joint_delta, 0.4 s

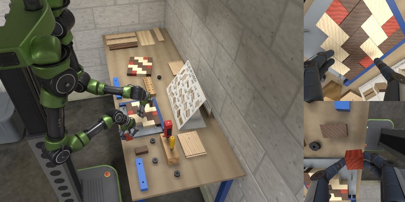R joints -35 -22 112 -18 -53 -144, 343 -60 108, -2 9 -100, -99 -11 1, 35, tips 0 -26 145, 12 26 146, -12 26 146. L joints -22 -1 90 -41 -70 -109, 493 136 95, 6 5 -100, 76 65 7, 96, tips 0 57 145, 12 -56 147, -12 -56 147. Torso joints 841. Base. Camera 258 -1047 1345, 16 70 -69, 97 -22 0

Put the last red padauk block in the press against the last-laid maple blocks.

R442620387474498640485t500513496i500489497m500489497 L592557506506278646499t500500500i500500500m500500500 B500500500
